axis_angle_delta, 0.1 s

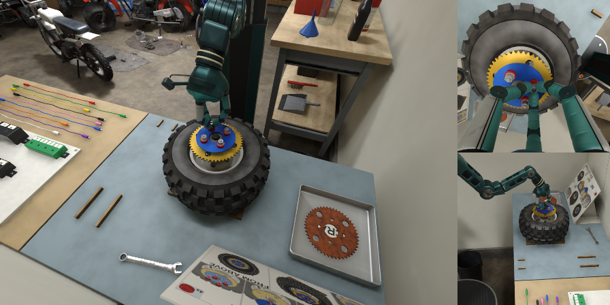R 596 37 225, 0 0 -100, -97 24 0, 8, tips 0 -12 152, 11 6 152, -11 6 152. Base. Camera 1009 177 615, -62 -13 -77, -22 98 1

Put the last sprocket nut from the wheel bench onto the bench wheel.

position: 0.1 0.0 -0.2; rotation: -0.07 0.04 -1.00 3.6; gripper: 0.0; thumb: 0.0 0.8 -0.4; index: -1.0 -0.6 -0.5; middle: 1.0 -0.6 -0.5
base: 0.0 0.0 0.0
